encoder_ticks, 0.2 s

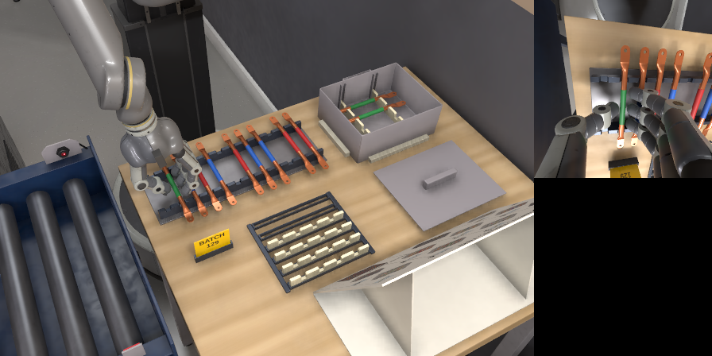R joints 60 52 37 112 -49 39 -98, 491 -191 881, 1 17 -98, 2 98 17, 12, tips 0 -19 175, 30 17 178, 0 17 178, -30 17 178. Torso joints 863. Base. Camera 1222 -352 1714, -58 30 -75, 47 88 -1
2734,2644,2474,3324,1496,2496,930,12,0,-19,175,30,17,178,0,17,178,-30,17,178,863,0,0,2048

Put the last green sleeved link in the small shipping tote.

2731,2646,2471,3325,1495,2492,934,13,0,-19,176,30,17,178,0,17,178,-30,16,178,863,0,0,2048
